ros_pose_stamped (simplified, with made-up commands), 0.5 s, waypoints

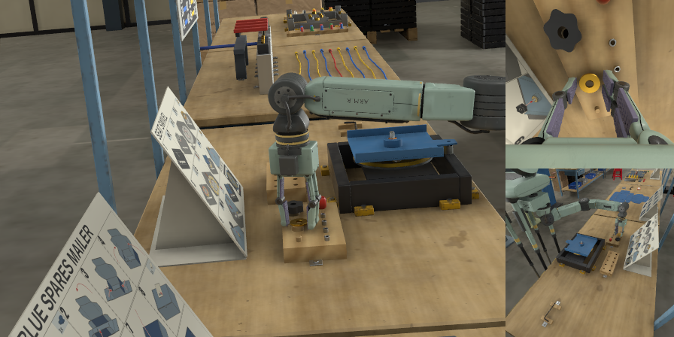R 831 216 54, -1 0 -100, -95 31 0, 44. Base. Camera 856 1699 614, 4 -96 -29, -100 -1 -9
pose: {position: {x: 0.8307, y: 0.2165, z: 0.0544}, orientation: {x: 0.588, y: -0.809, z: 0.000, w: 0.004}}
gripper: {position: 0.0436}
base: {forward: 0.0000, left: 0.0000, turn_left: 0.000}

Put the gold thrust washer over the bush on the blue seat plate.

pose: {position: {x: 0.8306, y: 0.2169, z: 0.0535}, orientation: {x: 0.588, y: -0.809, z: 0.000, w: 0.003}}
gripper: {position: 0.0028}
